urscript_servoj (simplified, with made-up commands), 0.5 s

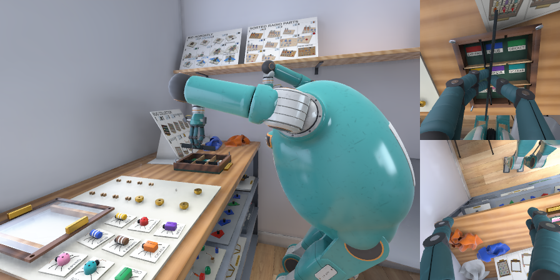R joints 139 116 -79 129 125 -110 -42, 291 -358 245, 0 0 -100, 0 100 0, 126, tips 0 -75 146, 12 74 147, -12 74 147. L joints 123 39 -84 85 -78 91 -18, 514 22 105, 1 10 -99, 1 -99 -10, 0, tips 0 8 145, 12 -8 147, -12 -9 146. Torso joints 413. Base. Camera -43 822 299, 51 -84 -17, -86 -52 -3
right: servoj([2.4216, 2.0311, -1.3773, 2.2504, 2.1821, -1.9200, -0.7356])
right: rq_move(0)
right: set_thumb([0.000, -0.075, 0.146])
right: set_index([0.012, 0.074, 0.147])
right: set_middle([-0.012, 0.074, 0.147])
left: servoj([2.1480, 0.6823, -1.4607, 1.4809, -1.3596, 1.5954, -0.3165])
left: rq_move(255)
left: set_thumb([0.000, 0.008, 0.145])
left: set_index([0.012, -0.008, 0.147])
left: set_middle([-0.012, -0.009, 0.146])
set_torso([0.413])
set_base([0.000, 0.000, 0.0000])

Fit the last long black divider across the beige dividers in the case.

right: servoj([2.4192, 2.0325, -1.3798, 2.2519, 2.1805, -1.9168, -0.7373])
left: servoj([2.1304, 0.5523, -1.5129, 1.4308, -1.3608, 1.5289, -0.0408])
left: set_thumb([0.000, -0.005, 0.139])
left: set_index([0.012, 0.004, 0.142])
left: set_middle([-0.012, 0.000, 0.142])
set_base([0.000, 0.000, 0.0001])
